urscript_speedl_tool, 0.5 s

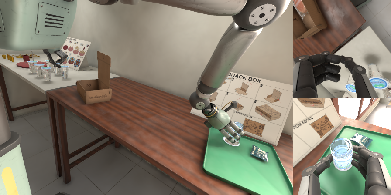R 428 348 557, 81 58 3, 4 0 -100, 46, tips 0 -31 145, 23 29 146, 0 32 147, -23 31 147. L -536 255 975, 29 95 11, -95 30 -9, 0, tips 0 0 145, 23 -11 108, 0 -11 108, -23 -11 108. Base. Camera 400, 5 38 92, 99 -13 0

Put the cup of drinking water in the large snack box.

speedl(in_tool([0.046, 0.000, -0.034, 0.01, -0.01, 0.01]), a=5) # right
rq_move(193) # right
set_thumb([0.000, 0.000, 0.000]) # right
set_index([0.000, 0.000, 0.000]) # right
set_middle([0.000, 0.000, 0.000]) # right
set_ring([0.000, 0.000, 0.000]) # right
speedl(in_tool([0.000, 0.000, 0.000, 0.00, 0.00, 0.00]), a=5) # left
rq_move(255) # left
set_thumb([0.000, 0.000, 0.000]) # left
set_index([0.000, 0.000, 0.000]) # left
set_middle([0.000, 0.000, 0.000]) # left
set_ring([0.000, 0.000, 0.000]) # left
set_base([0.000, 0.000, 0.000])
